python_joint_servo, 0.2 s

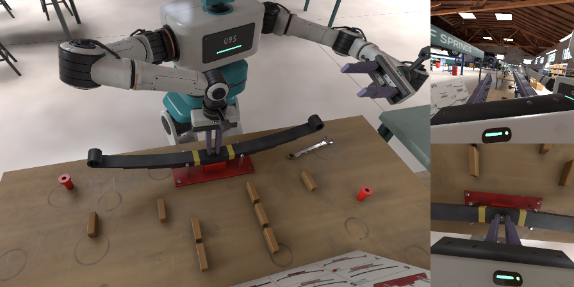R joints 123 46 -121 128 -74 72 95, 340 -179 90, -2 1 -100, -37 -93 -1, 16. L joints 81 40 -71 65 0 73 -68, 545 83 392, -13 -96 25, -94 20 27, 62. Torso joints 345. Base. Camera 795 -484 743, -54 37 -75, 54 84 3
right.servo_j([2.149, 0.806, -2.112, 2.236, -1.293, 1.251, 1.654])
right.gripper.move(0.016)
left.servo_j([1.409, 0.700, -1.233, 1.133, 0.004, 1.279, -1.193])
left.gripper.move(0.062)
torso.move(0.345)
base.move(0.000, 0.000, 0.000)

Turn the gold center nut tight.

right.servo_j([2.178, 0.786, -2.151, 2.223, -1.292, 1.230, 2.106])
right.gripper.move(0.000)
left.servo_j([1.410, 0.695, -1.235, 1.126, 0.003, 1.280, -1.192])
